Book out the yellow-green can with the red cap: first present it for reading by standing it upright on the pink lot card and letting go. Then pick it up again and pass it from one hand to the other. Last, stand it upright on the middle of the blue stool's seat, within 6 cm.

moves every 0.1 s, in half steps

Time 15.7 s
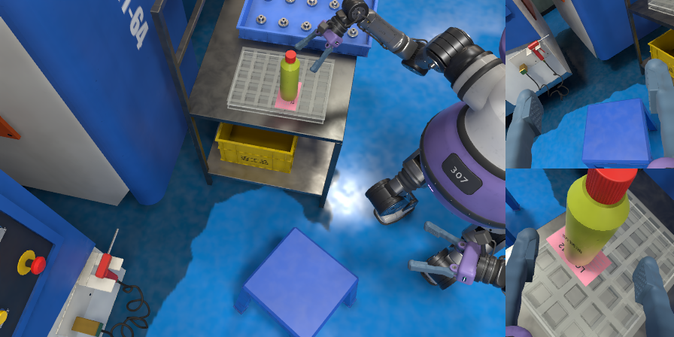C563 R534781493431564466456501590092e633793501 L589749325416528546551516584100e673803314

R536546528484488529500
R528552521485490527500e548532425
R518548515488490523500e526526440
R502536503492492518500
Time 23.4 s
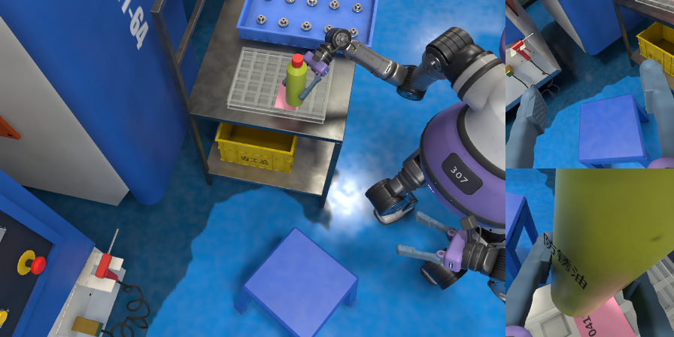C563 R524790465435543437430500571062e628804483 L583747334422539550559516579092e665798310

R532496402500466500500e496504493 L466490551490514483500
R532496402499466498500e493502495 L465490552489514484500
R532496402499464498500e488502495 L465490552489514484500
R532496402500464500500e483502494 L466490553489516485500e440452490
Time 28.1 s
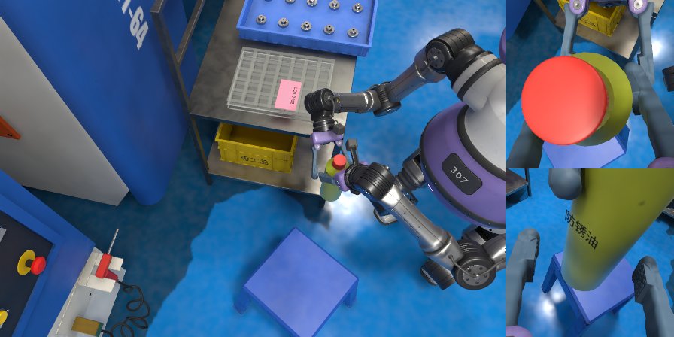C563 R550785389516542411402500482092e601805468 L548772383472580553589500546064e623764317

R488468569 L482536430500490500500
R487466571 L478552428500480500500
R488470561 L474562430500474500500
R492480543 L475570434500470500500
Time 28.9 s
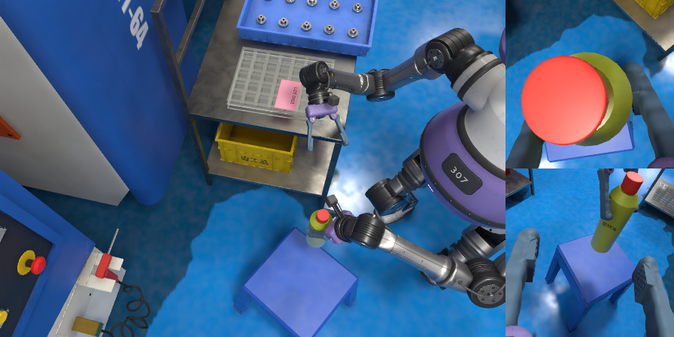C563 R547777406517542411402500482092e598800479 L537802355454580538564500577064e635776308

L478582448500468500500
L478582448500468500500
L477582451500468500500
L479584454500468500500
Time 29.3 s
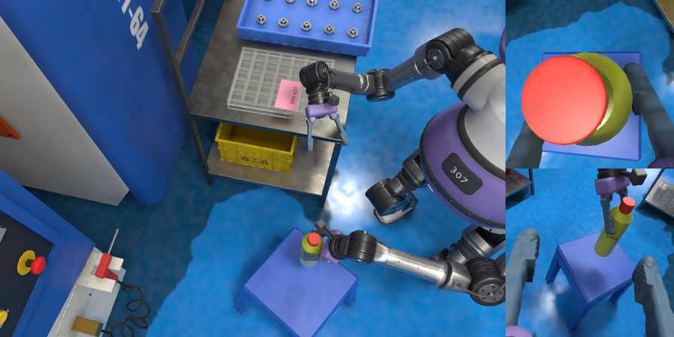C563 R547777406517542411402500482092e598800479 L532820344446580526543500590064e639781310

L481586458500472500500
L482586460500478500500
L485584465500484500500
L489578472
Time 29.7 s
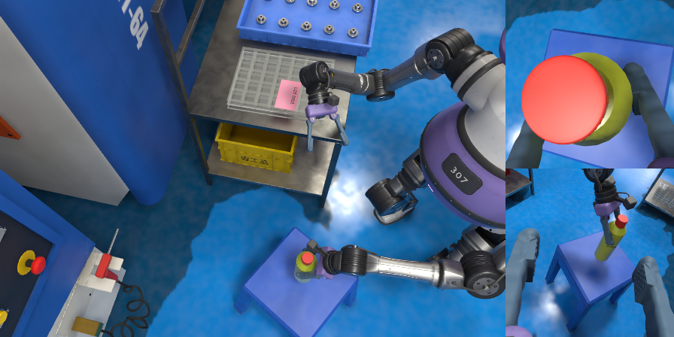C563 R547777406517542411402500482092e598800479 L528840335443580518530499595064e639783315

R500500500 L492564482
L493544488
L495522496
L499506498
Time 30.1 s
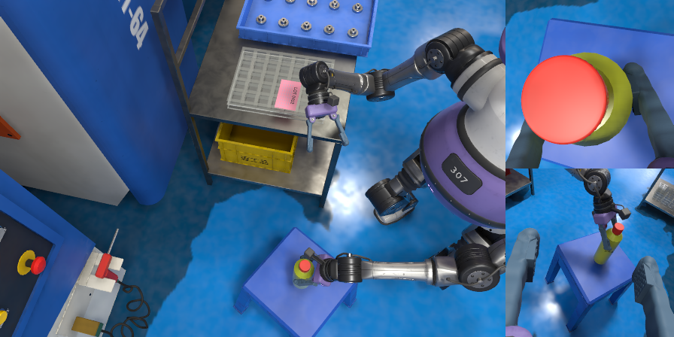C563 R546777406517542411402500482092e598800479 L527849333443580518530500595064e636782319

hold
hold
L500498500500498500500
hold
hold
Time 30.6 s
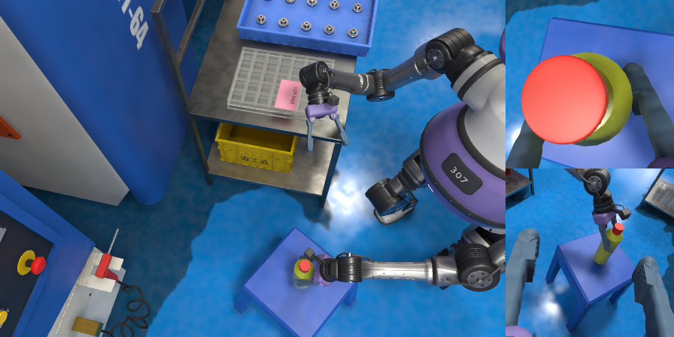C563 R546777406517542411402500482092e598800479 L527849333443580518529500596064e636782319

hold
hold
hold
L500496500
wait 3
L500500500
L502504499
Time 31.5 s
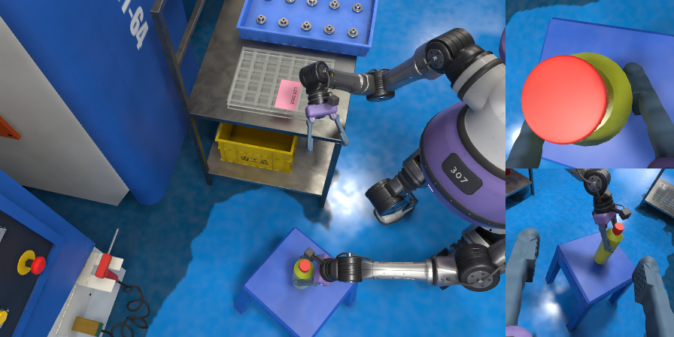C563 R546777406517542411402500482092e598800479 L527849333443580518529500596064e636782319

L501508497
L503510496
L501508497
L502508499
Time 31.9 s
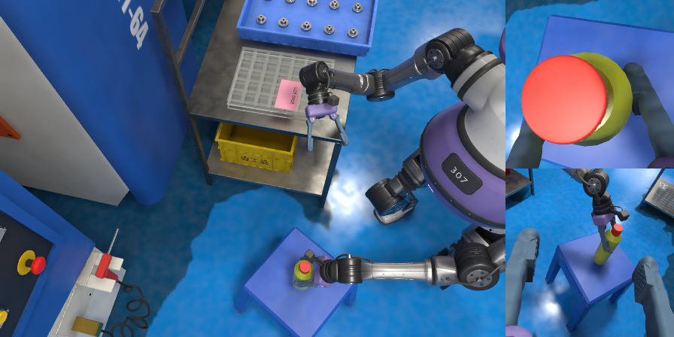C563 R546777406517542411402500482092e598800479 L527851332443580518529500596064e635782320

L500506500
L500506500
L500508500
L500500500
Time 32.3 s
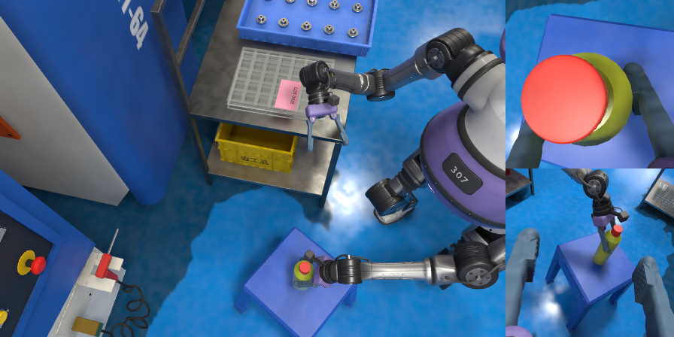C563 R547777406517542411402500482092e598800479 L527851332443580517529500596064e635781321

hold
hold
hold
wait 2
L500500500500500500528
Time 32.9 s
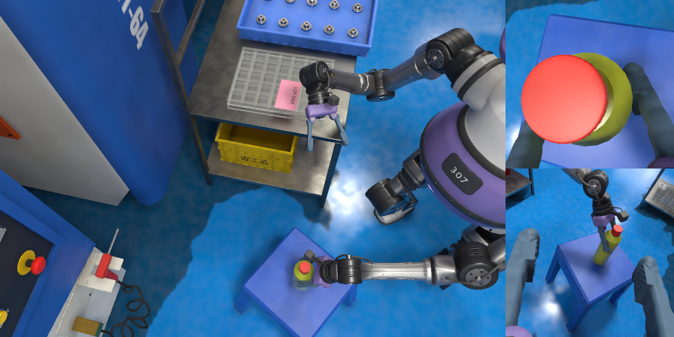C563 R547777406517542411402500482092e598800479 L527851332443580517529500596064e635782320

hold
hold
hold
hold
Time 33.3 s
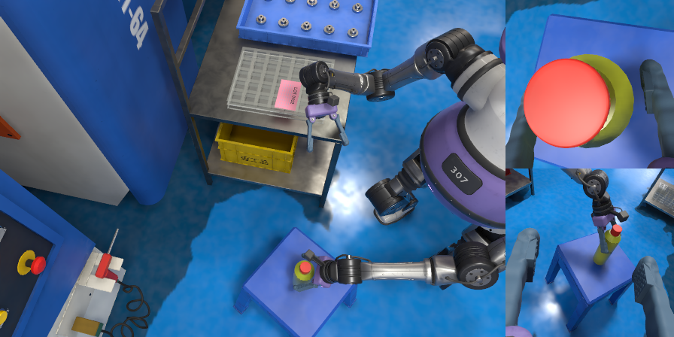C563 R546777406517542411402500482092e598800479 L527851332443580517529500596092e635782320

L506494499
L512484498
L523470492
L535454489
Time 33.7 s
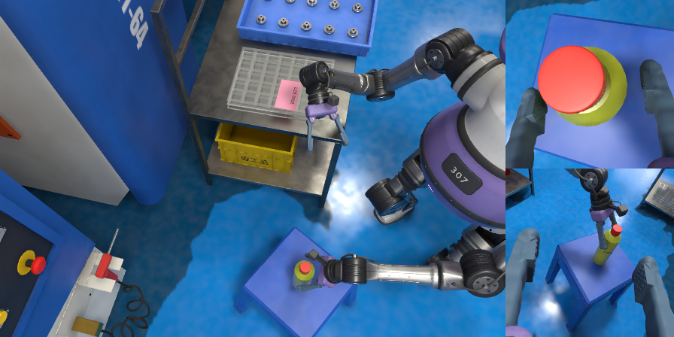C563 R546777406517542411402500482092e598800479 L531846331442580517529500596092e639784316

L547442485
L557436484
L561440482
L558450481
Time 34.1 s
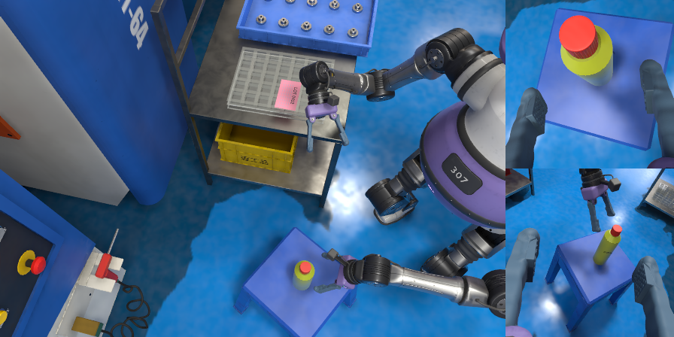C563 R547777406517542411402500482092e598800479 L543833328442580517529500596092e652788304

L547464485
L534476490
L519488494
hold
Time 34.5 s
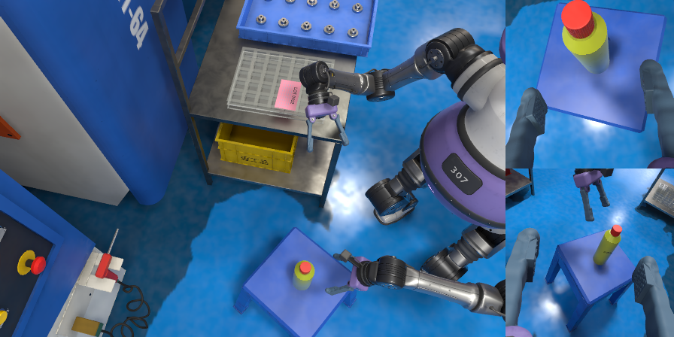C563 R547777406517542411402500482092e598800479 L550828326442580517529500596092e659789298

hold
L500500500
hold
hold
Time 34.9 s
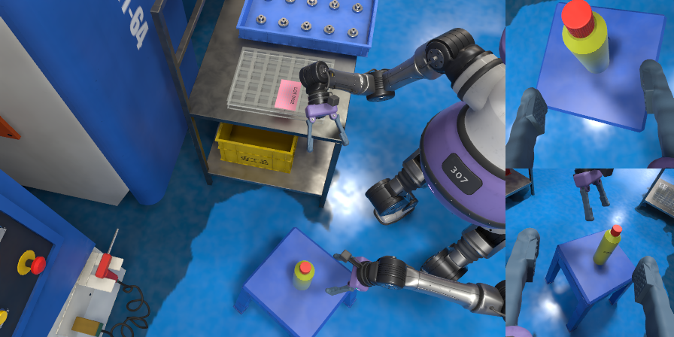C563 R547777406517542411402500482092e598800479 L550828325443580517529500596092e659789298

hold
hold
hold
hold
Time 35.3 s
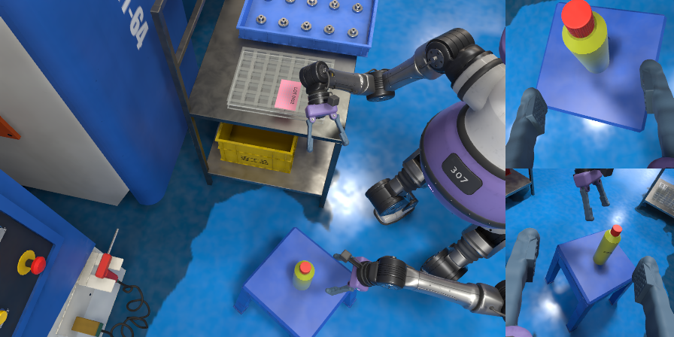C563 R547777406517542411402500482092e598800479 L550828325443580517529500596092e659789298

done
